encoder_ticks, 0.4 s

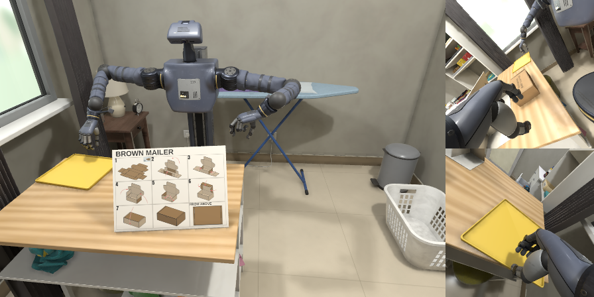R joints 78 110 -98 126 58 -40 39, 372 -474 83, 0 1 -100, 99 -14 0, 26, tips 15 26 124, 20 67 125, 4 68 125, -13 68 121, -27 69 109. L joints 64 78 -59 100 134 -75 -69, 443 306 203, 2 -26 -97, -8 96 -26, 51, tips 15 -14 124, 23 -79 125, 6 -80 125, -10 -41 66, -22 -39 60. Torso joints 620. Base. Camera 1597 385 745, -87 -13 -47, -12 99 -3
2936,3294,931,3477,2713,1595,2491,26,15,26,124,20,67,125,4,68,125,-13,68,121,-27,69,109,2773,2939,1377,3184,3571,1198,1258,51,15,-14,124,23,-79,125,6,-80,125,-10,-41,66,-22,-39,60,620,0,0,2048

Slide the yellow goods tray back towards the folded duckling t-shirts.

2918,3278,882,3455,2646,1643,2533,26,15,26,124,21,67,125,4,68,125,-13,68,121,-27,69,109,2773,2939,1377,3184,3571,1198,1258,51,15,-14,124,24,-79,125,6,-80,125,-10,-41,66,-21,-39,60,620,0,0,2048
